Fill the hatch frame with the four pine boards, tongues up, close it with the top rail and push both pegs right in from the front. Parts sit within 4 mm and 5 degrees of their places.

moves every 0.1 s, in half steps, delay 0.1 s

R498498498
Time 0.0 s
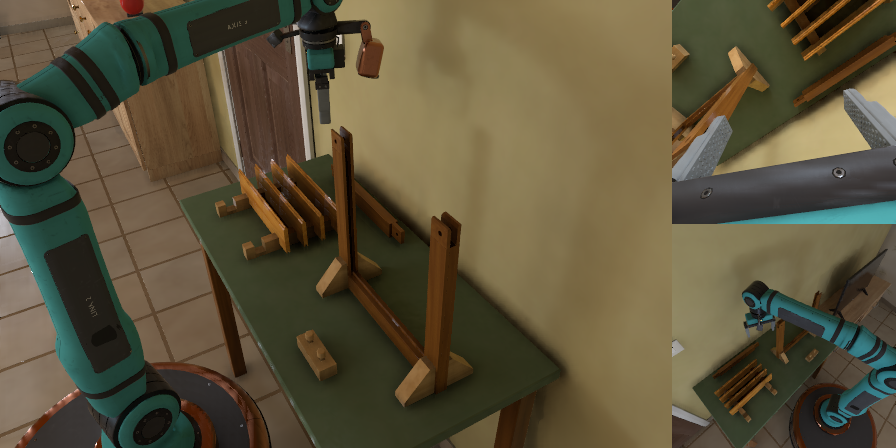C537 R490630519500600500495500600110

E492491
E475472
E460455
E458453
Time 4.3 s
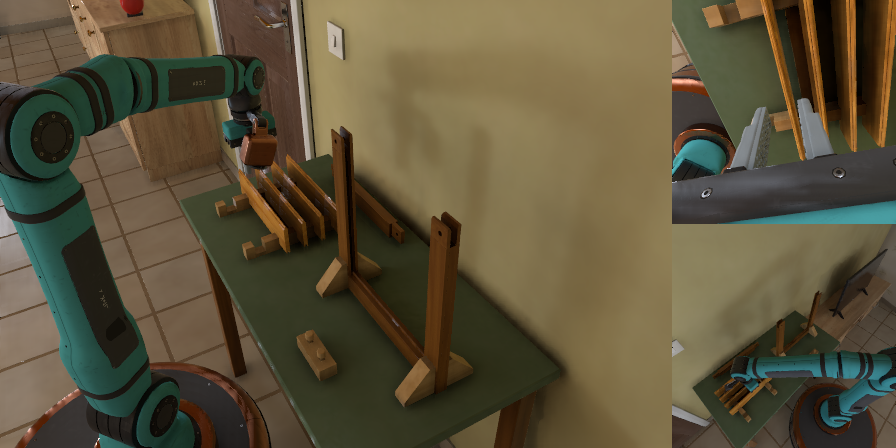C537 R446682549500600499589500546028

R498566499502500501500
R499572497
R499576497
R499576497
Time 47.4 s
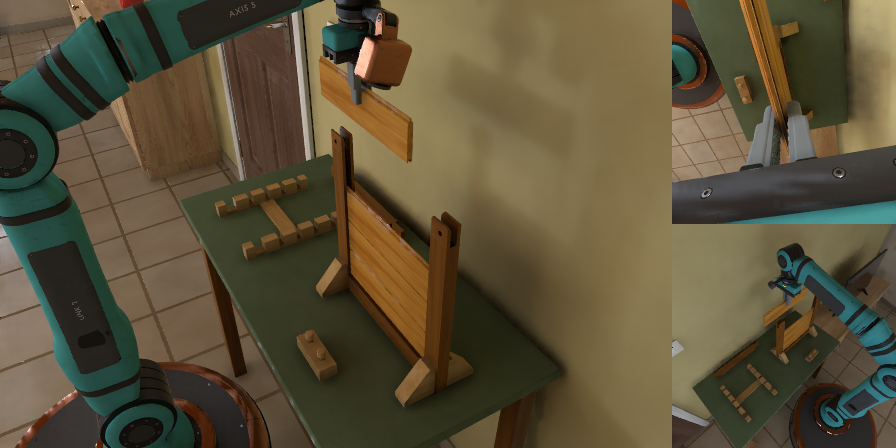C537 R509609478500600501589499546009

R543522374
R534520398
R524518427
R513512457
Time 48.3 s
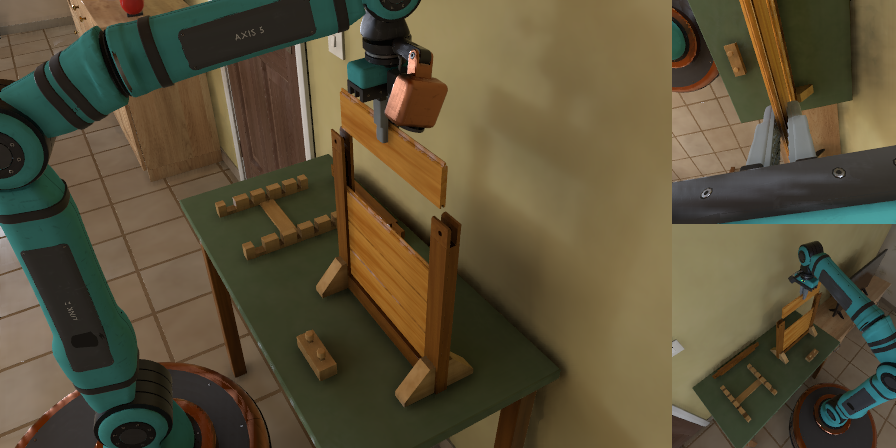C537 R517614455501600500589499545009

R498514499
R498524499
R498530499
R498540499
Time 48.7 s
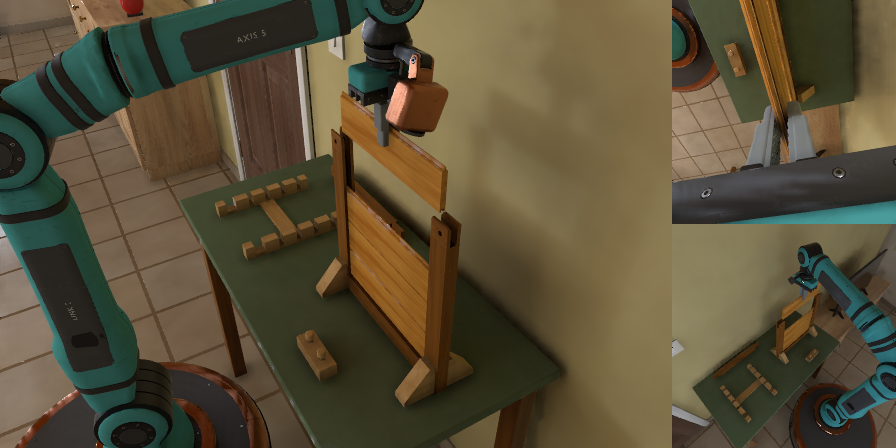C537 R517616455500600500589500545009

R498552499
R498562499
R498572499
R498578499
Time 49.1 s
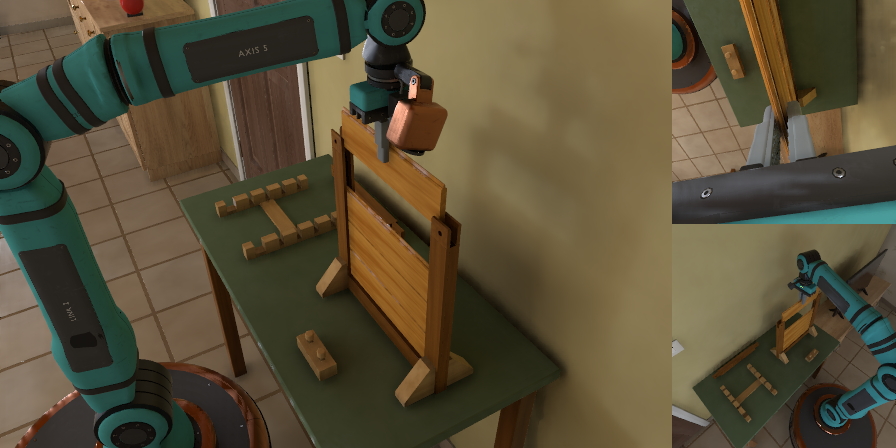C537 R517624455500600500589500546009

R498582499
R498576499500500500500
R497566501
R497550501
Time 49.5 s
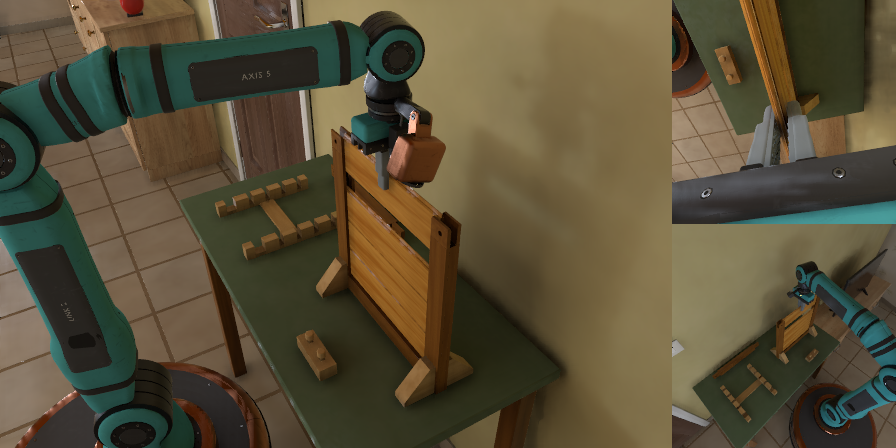C537 R517636455500600500589501546009

R497536501
R498526499
R498522499
R498514499
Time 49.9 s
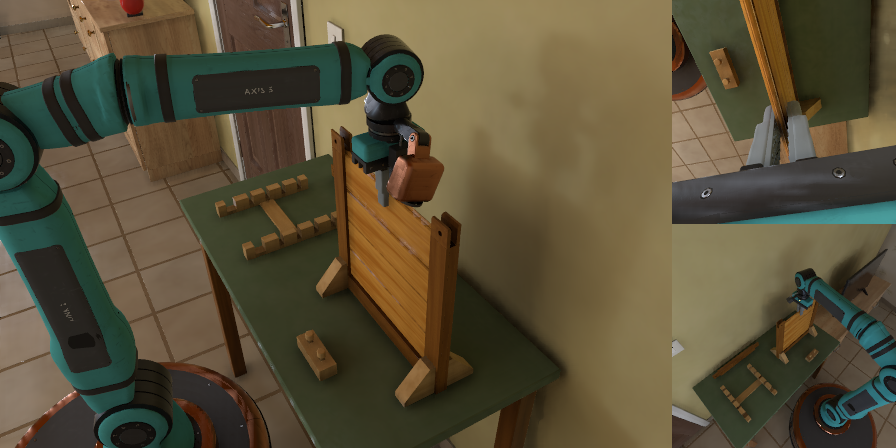C537 R517645456499600500589501546009

hold
hold
R498502499500500500519
R498500499
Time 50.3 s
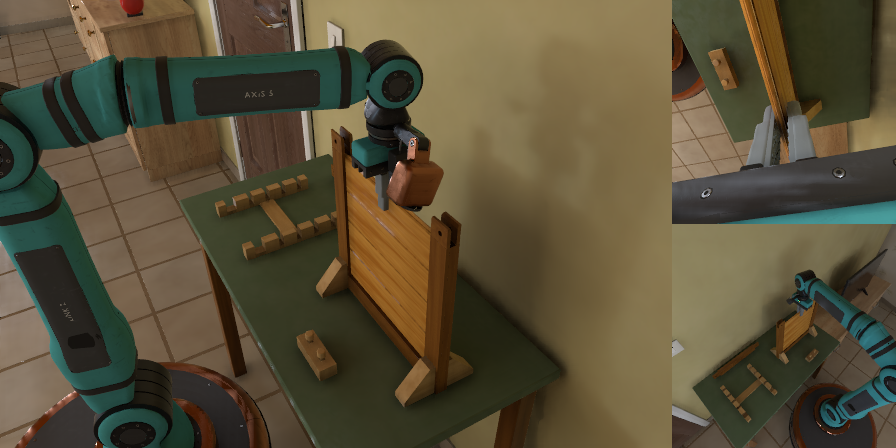C537 R517646455500600500589501546009

R498496499
R498492499
hold
hold
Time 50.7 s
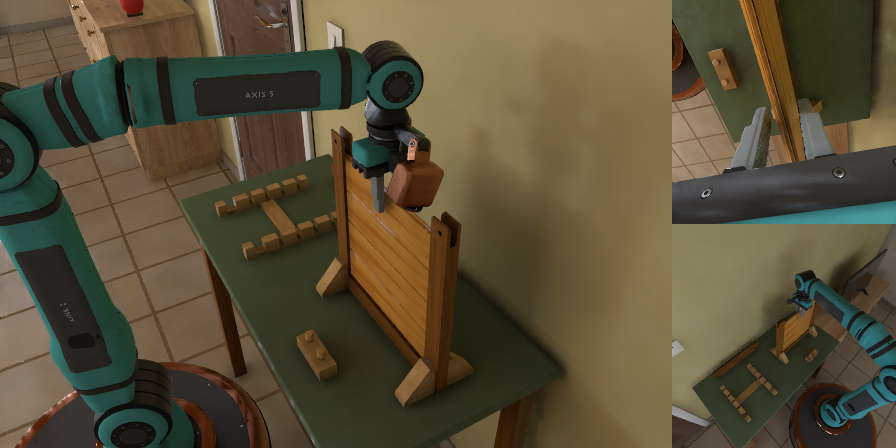C537 R517646455499600500589501546028

hold
hold
hold
R497496501
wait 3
R497474501
R496448500
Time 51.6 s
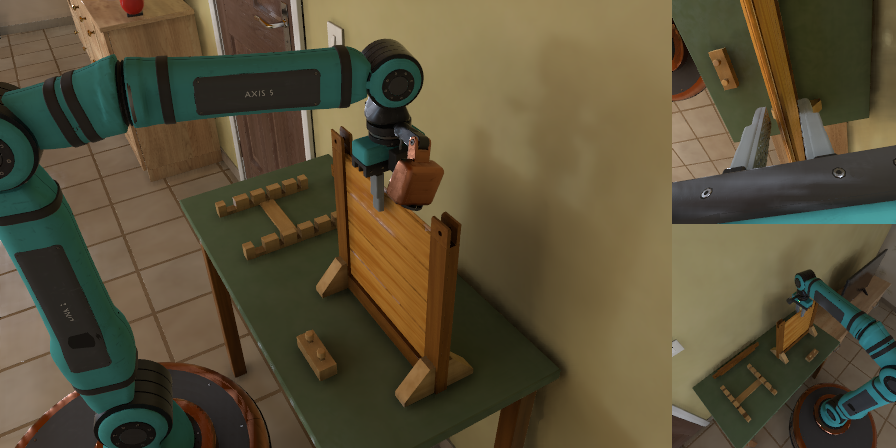C537 R517646456499600500589501546028

R496410498
R496384503500500500516
R493374526
R488382554
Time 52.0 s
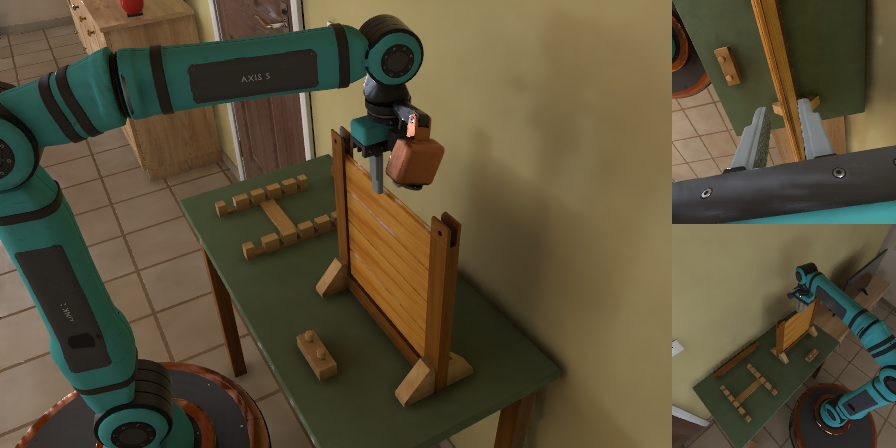C537 R517634456500600500589501546034

R482416592
R478452621
R475480640
R476496649
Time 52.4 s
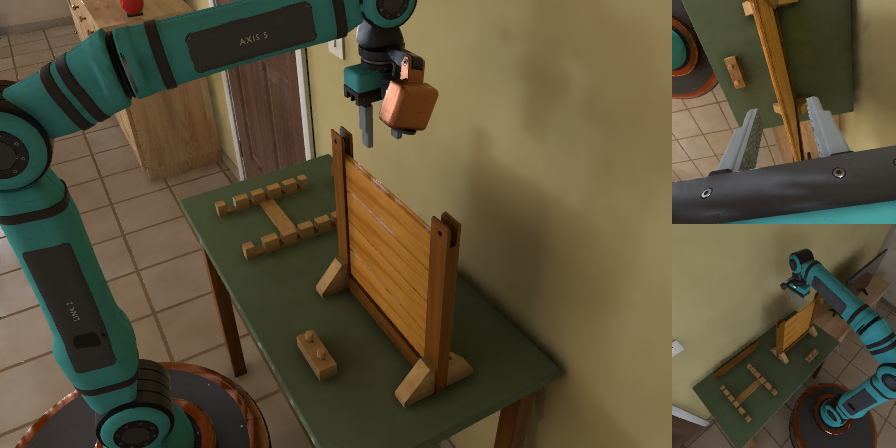C537 R515619467500600499589501546044

R476510649
R478524648
R481544643
R485560636
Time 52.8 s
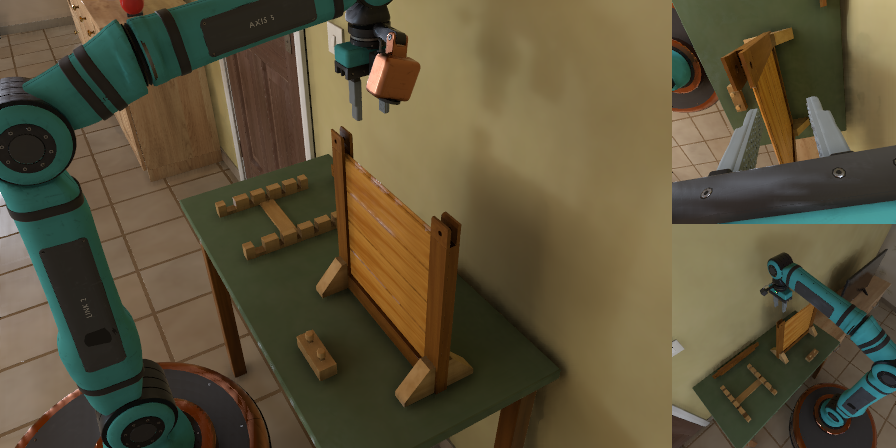C537 R511620491500600499589501546044

R487578626503500499500
R490592616
R494606605
R497616595
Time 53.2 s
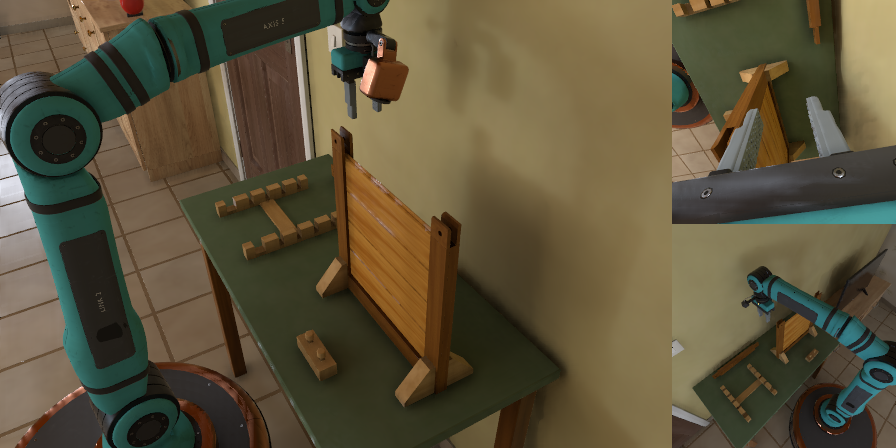C537 R510631512500600499589501546044

R500622588
R500626583
R502628580
R501626577
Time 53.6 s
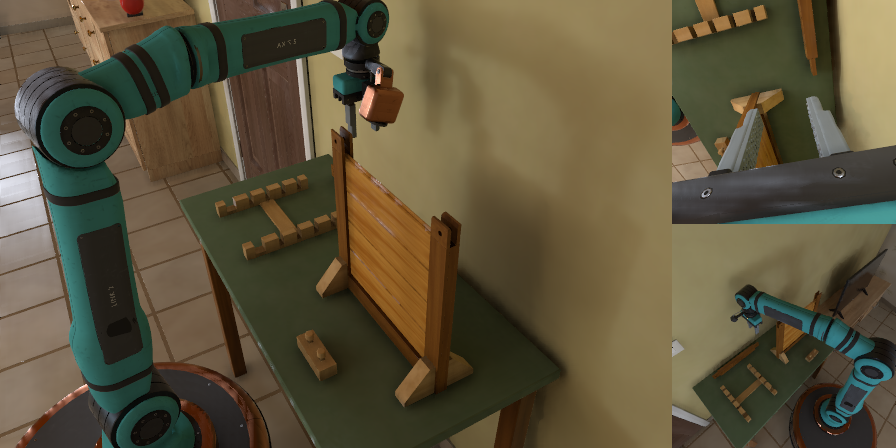C537 R510651527500600499589501546044

R501628577
R501626577
R501626577
R502624575
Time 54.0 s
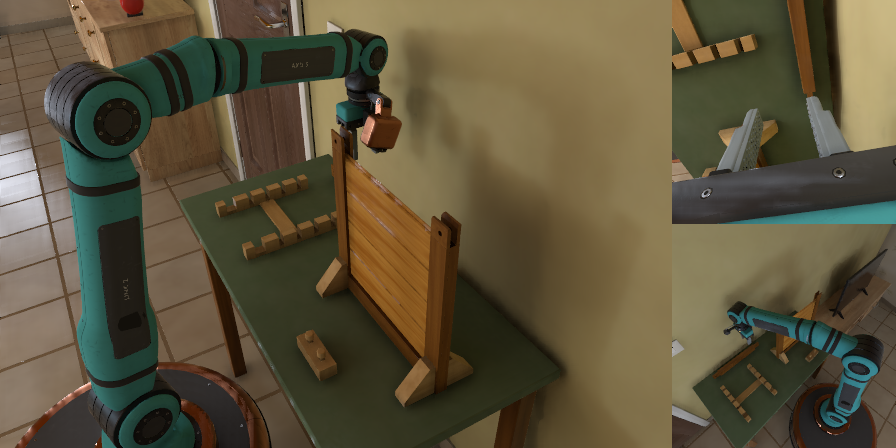C537 R510672540500600499589500546044

R501620572
R501612568
R500590554
R500564538
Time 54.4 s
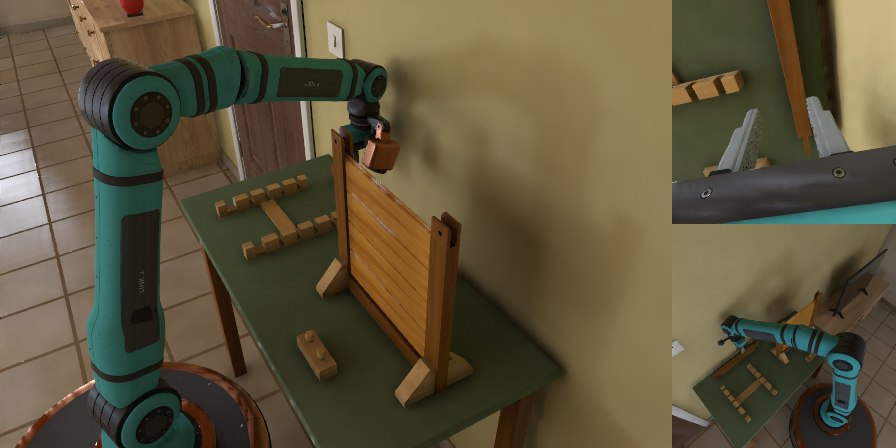C537 R511692552500600499589501546044

R501534521
hold
hold
hold
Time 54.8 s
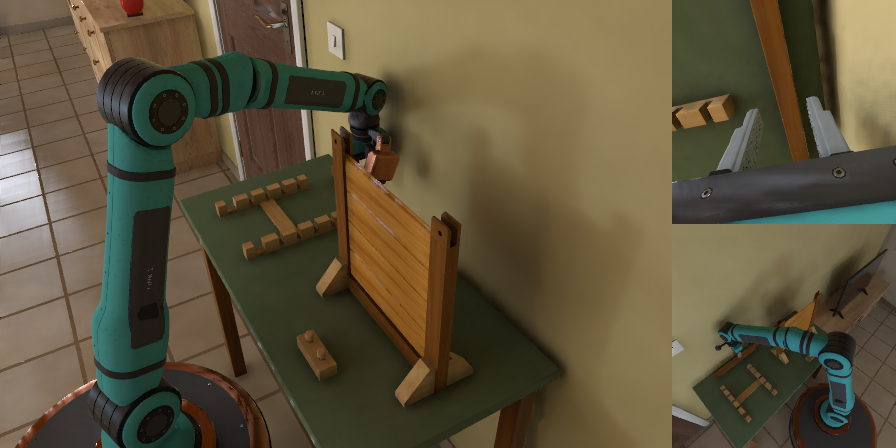C537 R511700558500600500589500546044

hold
R498512499
R498530499501502498500
R500550500
R500562500
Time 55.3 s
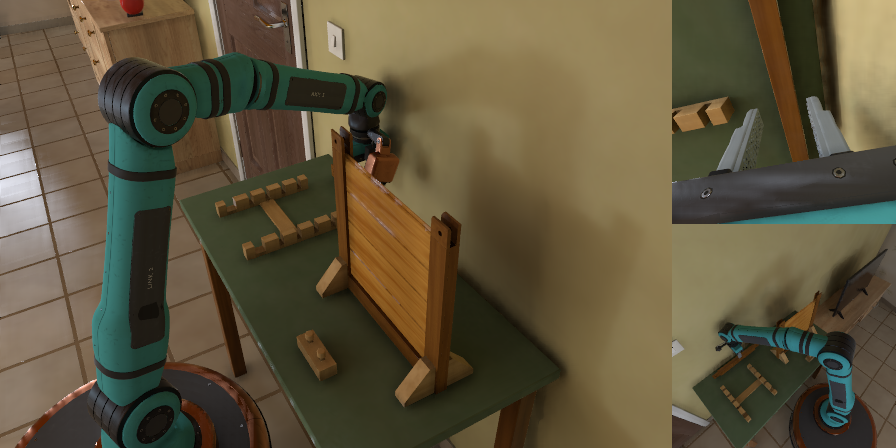C537 R511702558500600500589500545044

R501568498
R499566497
R499556497
R498540499
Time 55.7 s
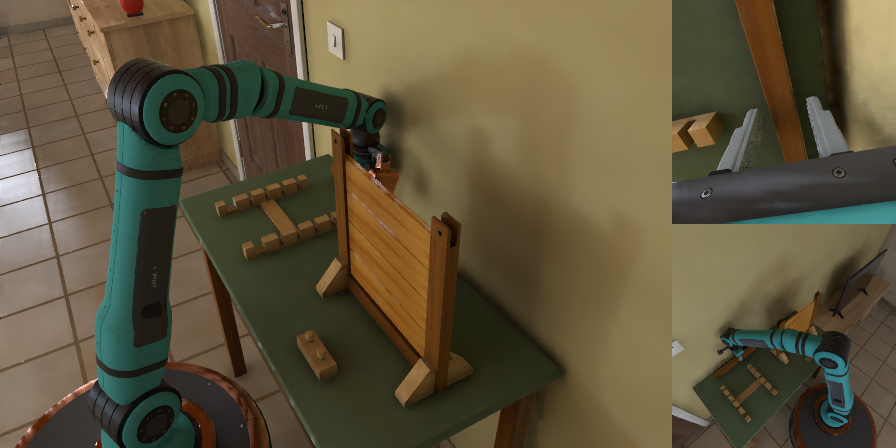C537 R512713558500600500589500545044

R500522500
hold
hold
R498498499502500501460
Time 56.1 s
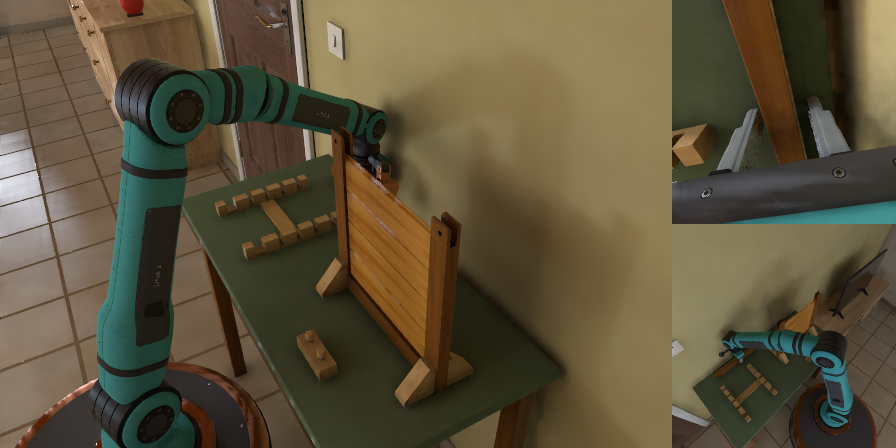C537 R512719558501600500589500545044

R498498499502500501460
R498498499500500500464
hold
hold
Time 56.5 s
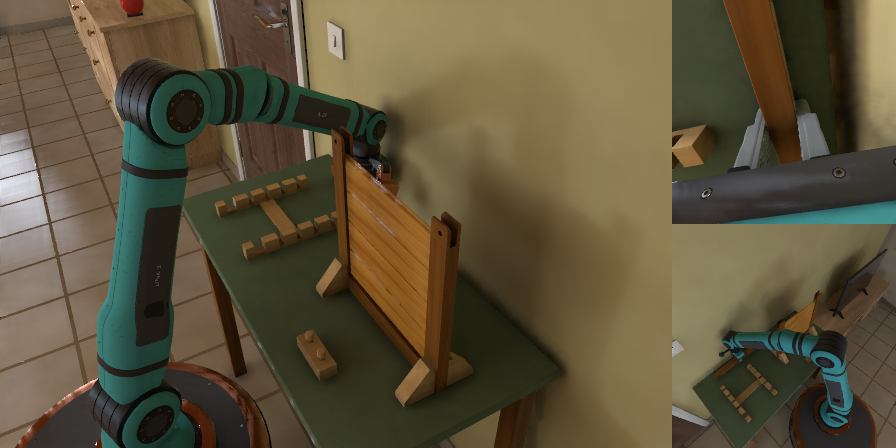C537 R512719558500600500589500545023

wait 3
R496474496
R490448493
R485410490
R481382488
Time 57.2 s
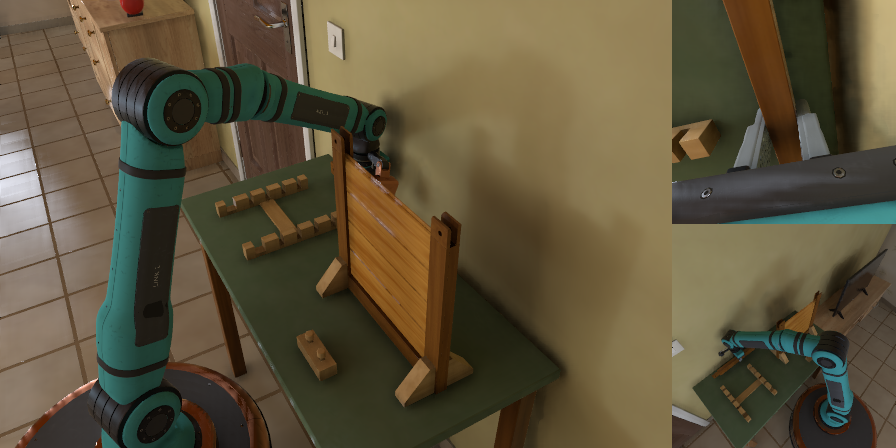C537 R511715558500600500589500545023

R480362490
R480354490
R480352490
R481350488
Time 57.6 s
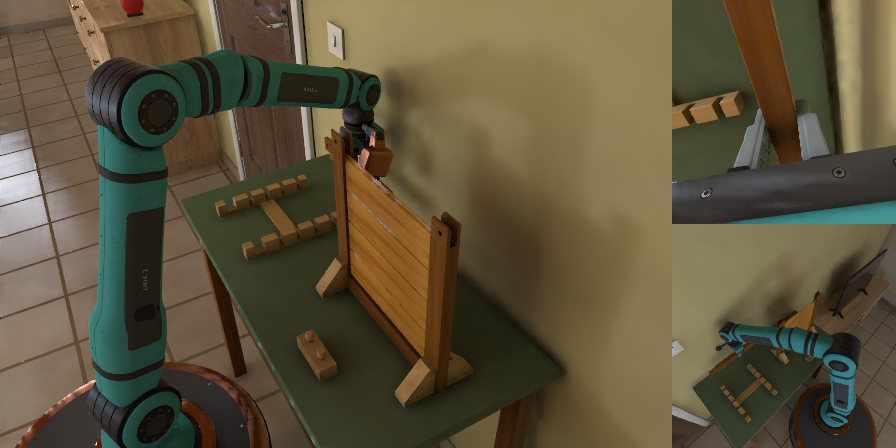C537 R508697556501600500589499545023

R483350489
R483350489
R483352489
R482352487
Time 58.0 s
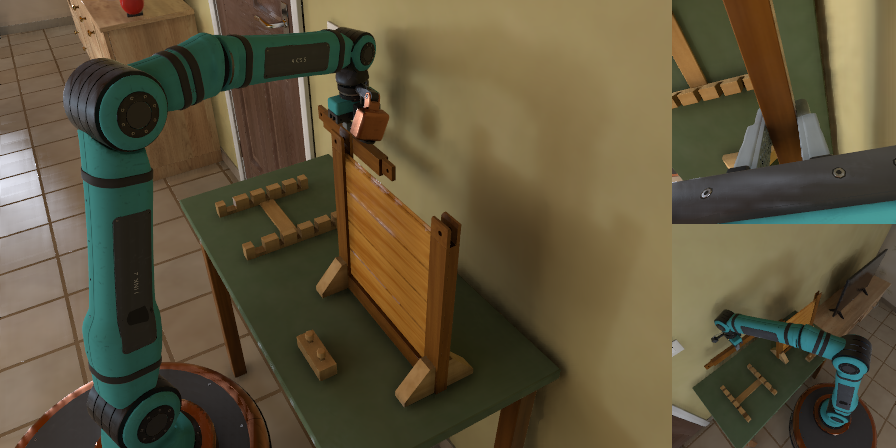C537 R505670555501600500589499545023

R484352479
R486354470
R489358454
R493364438
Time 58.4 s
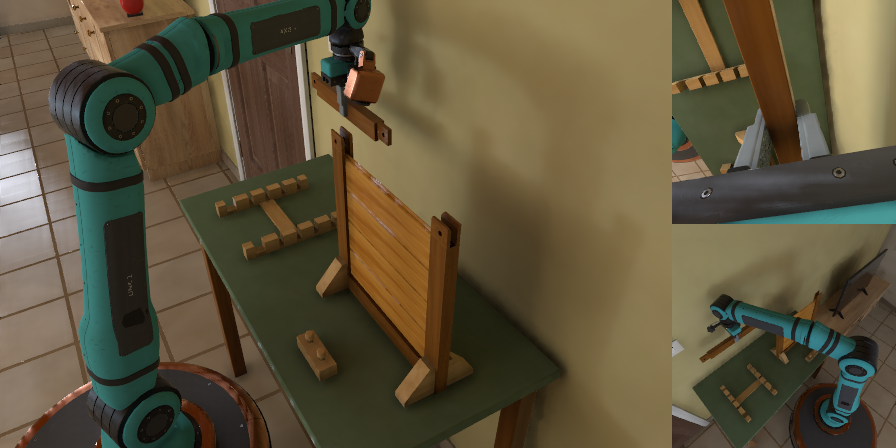C537 R503647552501600500589499545023

R500376420
R504390403
R510408386
R514426375
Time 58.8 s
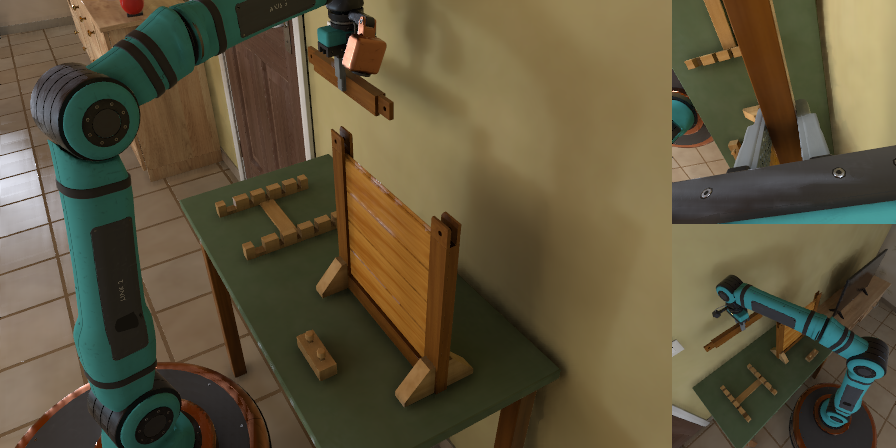C537 R503627539500600500589500545023

R519446364500500500500
R522462359
R526476356
R527488354
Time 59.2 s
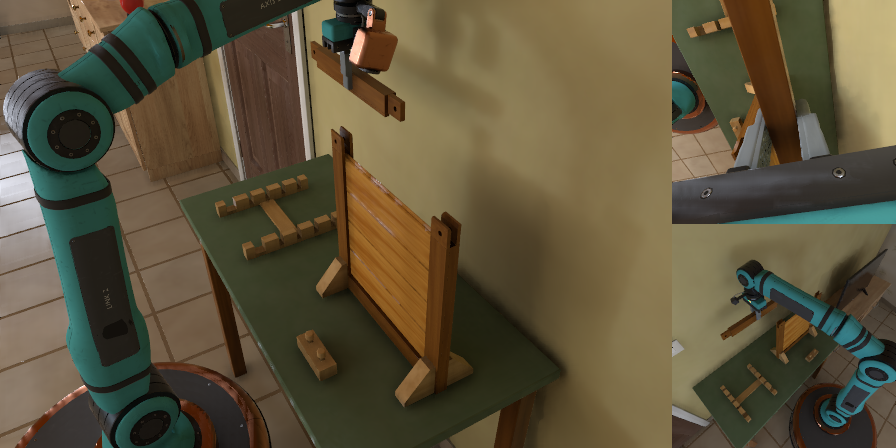C537 R507619517500600501589500545023

R528494353
R528498353
R528498353
R528500353
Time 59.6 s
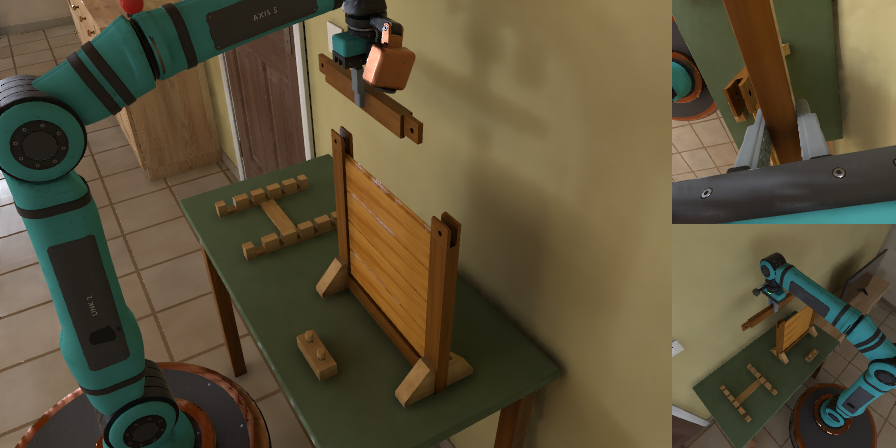C537 R512618494500600501589500545023

R526502352
R524508353
R520514360
R515520370
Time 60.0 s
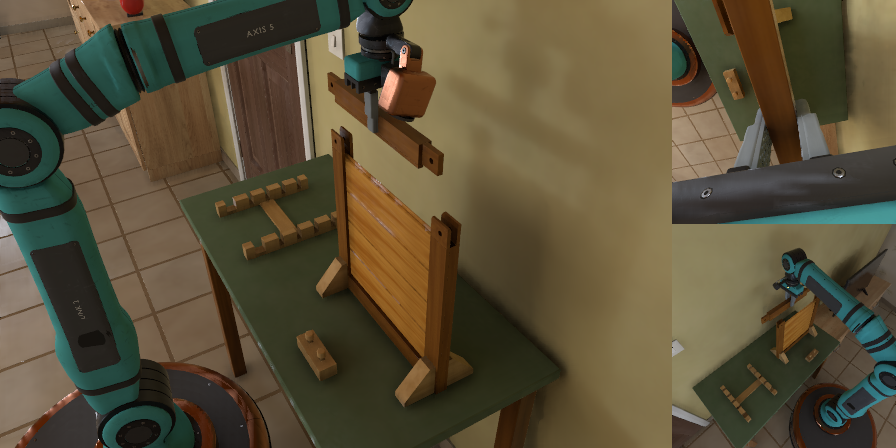C537 R516619471500600501589500545023

R508520396
R505518424
R502512456
R502506479
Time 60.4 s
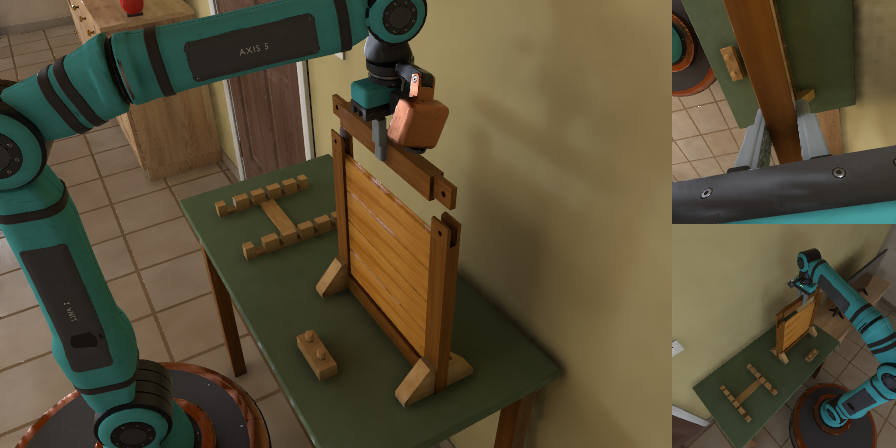C537 R518622455500600501589499545023

hold
hold
hold
R497506501499498502500
R497514501
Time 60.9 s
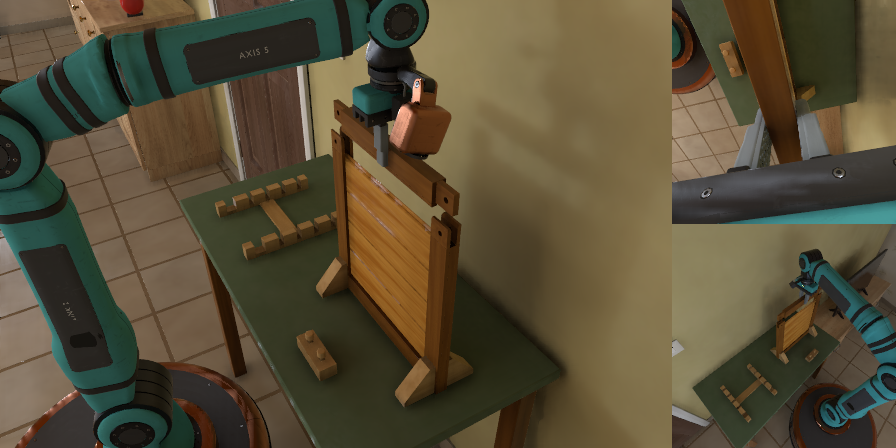C537 R518623453500600500589500545023

R497522501
R498526499
R496528498
R498530499
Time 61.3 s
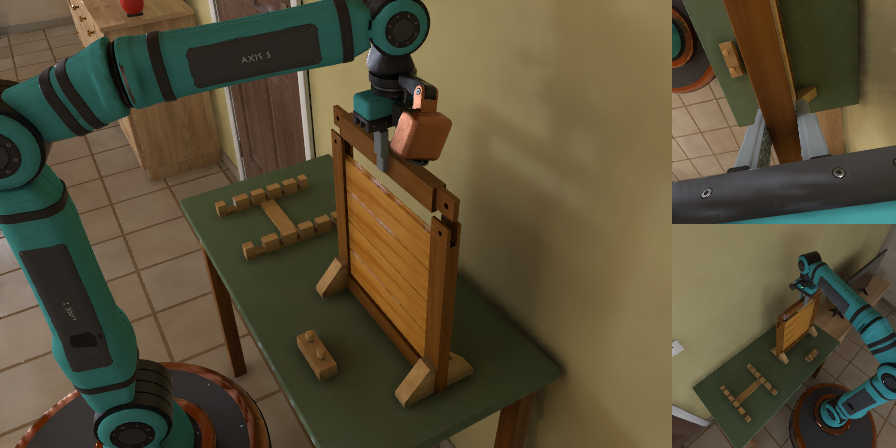C537 R518626453499600500589501546023

R498532499
R498534499
R498530499
R498526499
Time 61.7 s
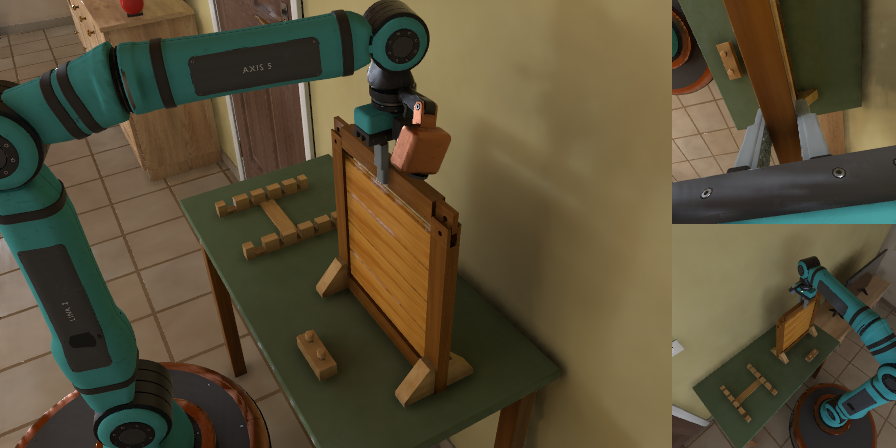C537 R518632453499600500589501546023

R497524501
R497520501
R497514501
hold
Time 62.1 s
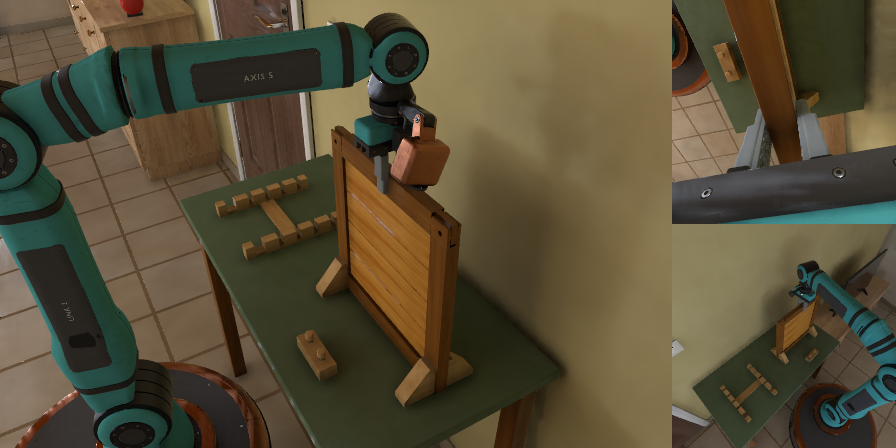C537 R518636453499600500589501546023

hold
hold
R498502499502500501520
R498500499
R498498499
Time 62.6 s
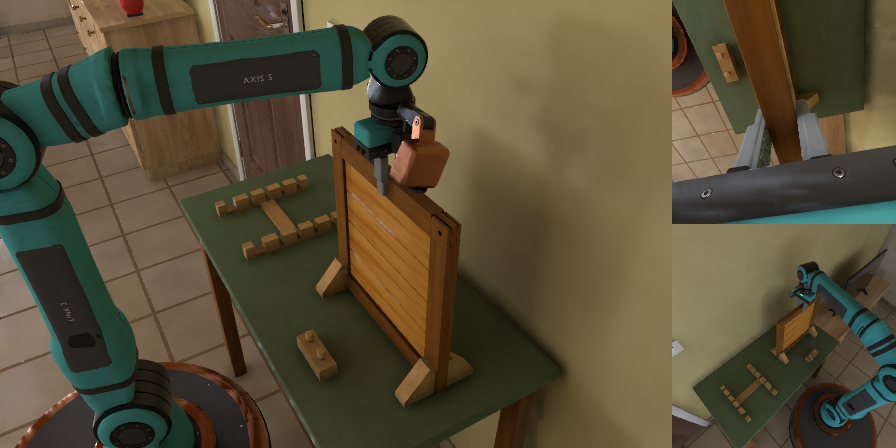C537 R518637453500600500589500546023

R496494498
R496492498
hold
hold
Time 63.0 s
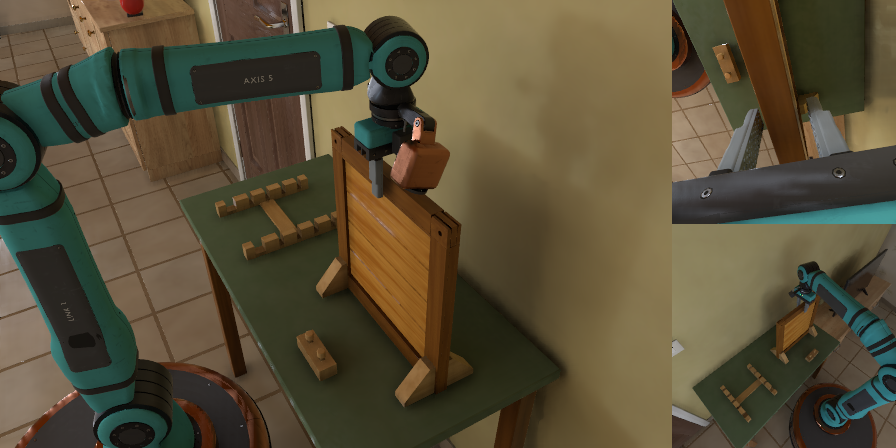C537 R518637453499600501589500546043

hold
R498480499
R498460499
R497436501
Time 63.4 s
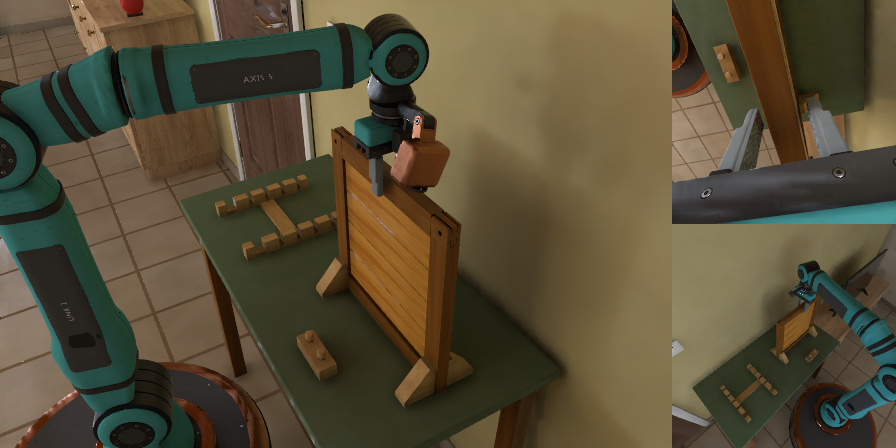C537 R518635453499600501589500546043

R497424501
R497430501
R498446499
R498468499
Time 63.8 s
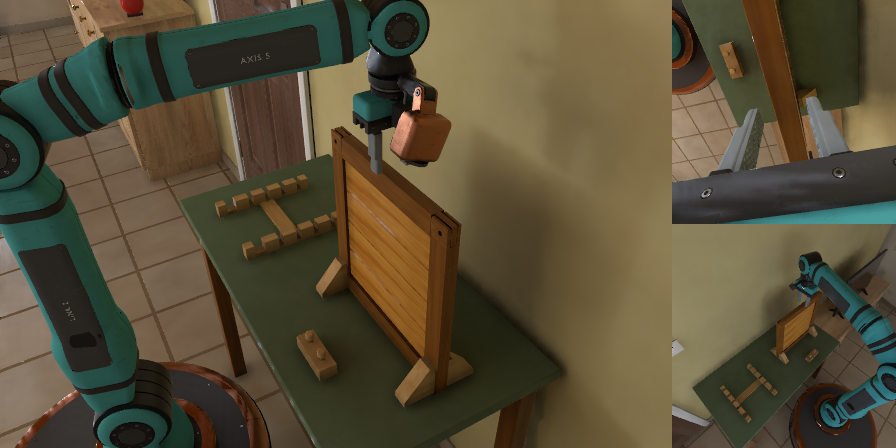C537 R518624453499600501589500546043

R498484499
hold
hold
hold
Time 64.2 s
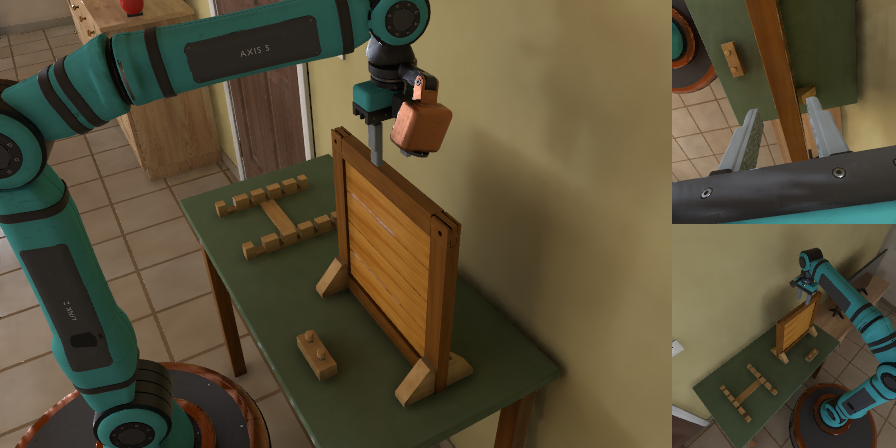C537 R518622453499600501589500546043

B499500500
B491500500
B476500500
B460500500
R492494498498500499500 B451500501
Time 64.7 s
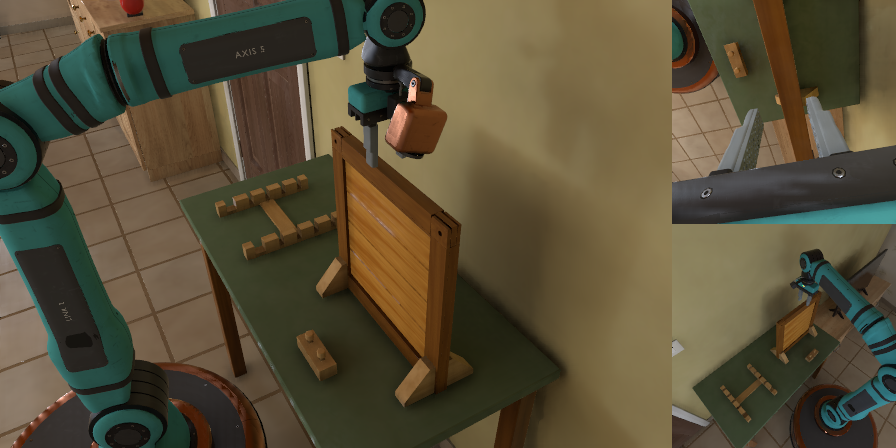C537 R514622453499600501589501546043

B451500501
B458500501
B472500500
R502500501 B488500500
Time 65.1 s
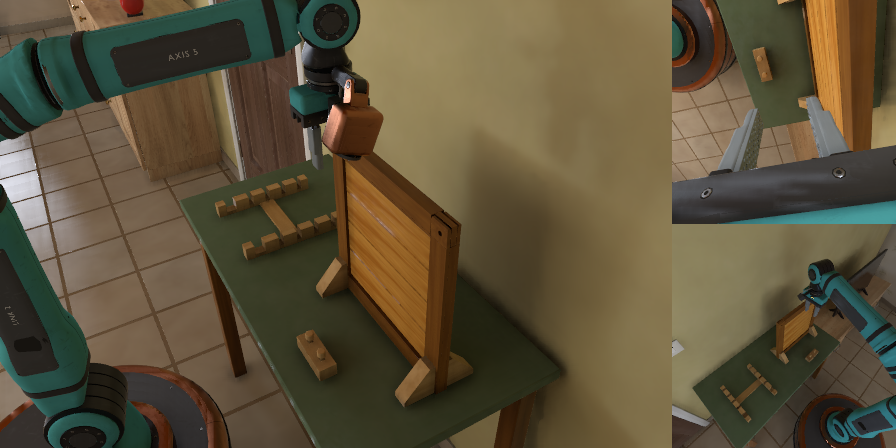C537 R493621452499600500589501546043

hold
hold
hold
hold
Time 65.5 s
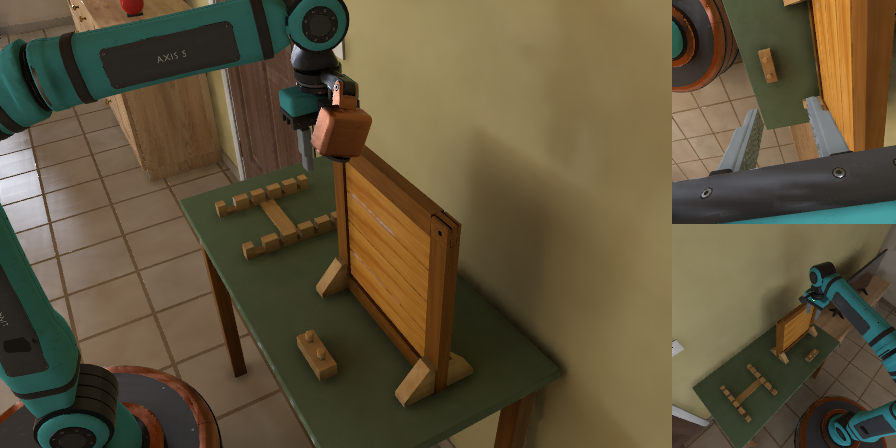C537 R491622452499600500589501546043

hold
hold
R493518496497496496488
R488540494493492492500
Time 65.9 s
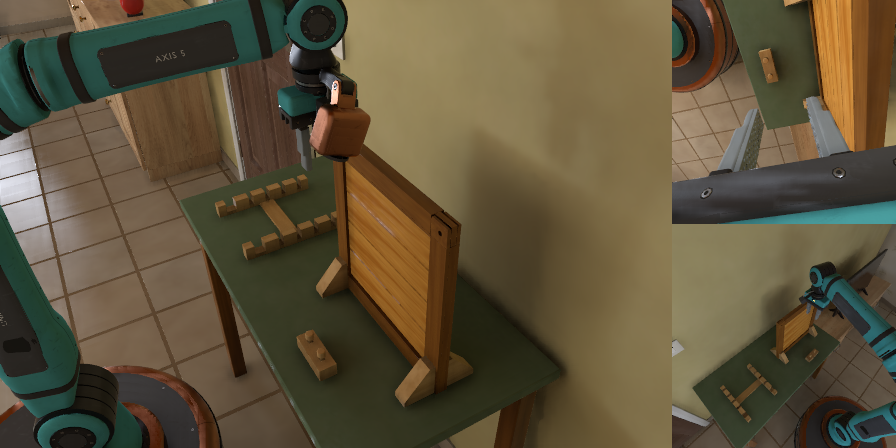C537 R490622452499600500589501546043

R478570491487486486500
R473592488480482482500
R468610487478480479500
R467620486476478477500
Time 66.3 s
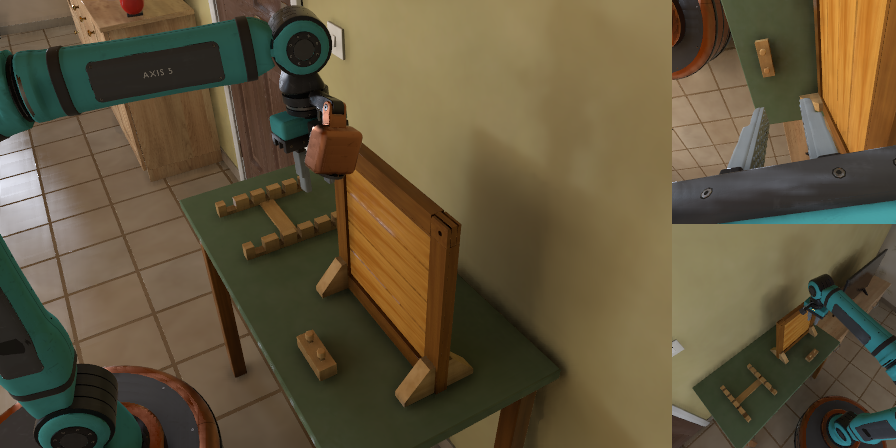C537 R488631451505600494586499551031

R467624485476476477500
R465624484475476476500
R466624486475476475500
R465624487476476475500
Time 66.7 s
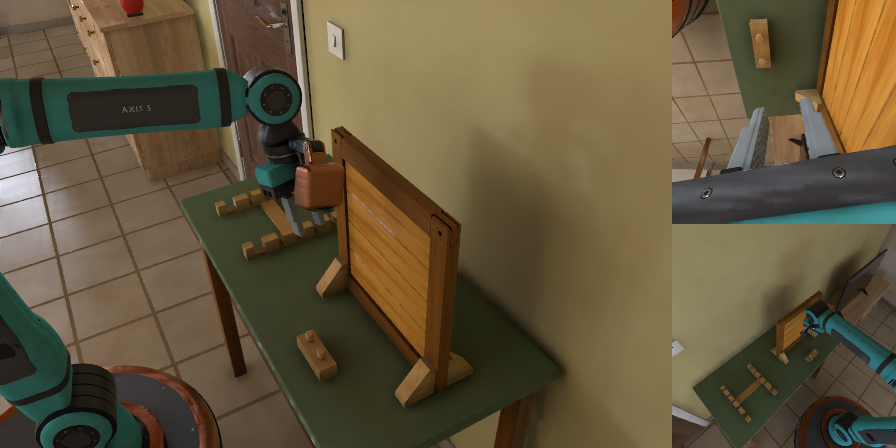C537 R482654448521596481577496564031

R466624486475476476500
R468624487476476475500
R469624487476476475500
R474624491477474475500
